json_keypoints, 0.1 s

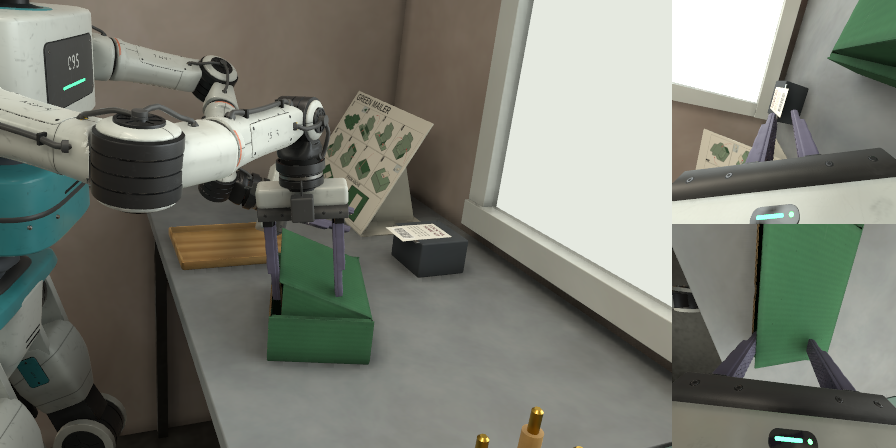R 514 -121 104, 12 -1 -99, 99 -1 12, 82. L 592 184 107, 95 15 -28, -17 -51 -85, 26. Base. Camera 472 -989 536, 8 93 -35, 99 -6 8
{"right": {"points": [500.2, -119.9, 222.9, 464.0, -120.1, 97.7, 565.0, -121.0, 109.8]}, "left": {"points": [478.2, 166.6, 141.2, 587.9, 172.9, 87.7, 595.9, 196.1, 126.5]}, "base": [0.0, 0.0, 0.000]}

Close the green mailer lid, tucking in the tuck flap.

{"right": {"points": [507.2, -121.6, 213.8, 449.1, -121.0, 93.7, 565.8, -123.0, 94.0]}, "left": {"points": [531.6, 167.9, 128.2, 638.0, 187.4, 71.3, 649.2, 198.0, 114.5]}, "base": [0.0, -0.1, 0.000]}
